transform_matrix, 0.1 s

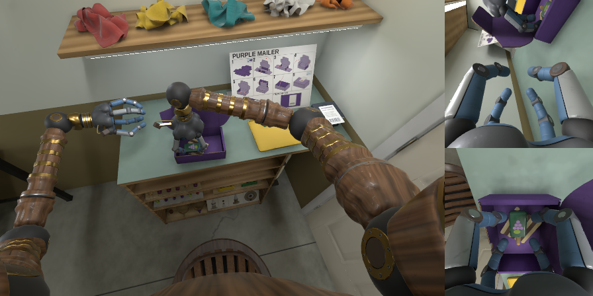R 609 67 918, 1 0 -100, 71 -70 1, 75, tips 0 -48 178, 47 1 177, 2 47 178, -48 -1 178. L 733 275 989, 30 -90 -31, -88 -13 -46, 58, tips 0 39 179, 39 0 179, 0 -38 179, -39 0 179. Base. Head -7 57. Camera 107 -6 1643, 53 -7 -84, -13 -99 0
right matrix: 0.703 0.711 0.013 0.609 0.711 -0.703 -0.005 0.067 0.006 0.013 -1.000 0.918; gripper: 0.075; thumb: 0.000 -0.048 0.178; index: 0.047 0.001 0.177; middle: 0.002 0.047 0.178; ring: -0.048 -0.001 0.178
left matrix: -0.375 -0.878 0.298 0.733 -0.413 -0.129 -0.901 0.275 0.830 -0.461 -0.315 0.989; gripper: 0.058; thumb: 0.000 0.039 0.179; index: 0.039 0.000 0.179; middle: 0.000 -0.038 0.179; ring: -0.039 0.000 0.179
base: 0.000 0.000 0.000
head: -0.128 0.998

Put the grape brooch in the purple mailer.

right matrix: 0.674 0.738 0.030 0.606 0.738 -0.674 -0.008 0.055 0.014 0.028 -1.000 0.945; gripper: 0.071; thumb: 0.000 -0.044 0.179; index: 0.045 0.000 0.179; middle: 0.000 0.044 0.179; ring: -0.044 0.000 0.179
left matrix: -0.375 -0.878 0.298 0.733 -0.414 -0.129 -0.901 0.275 0.830 -0.461 -0.315 0.989; middle: 0.000 -0.039 0.179; ring: -0.038 0.000 0.179
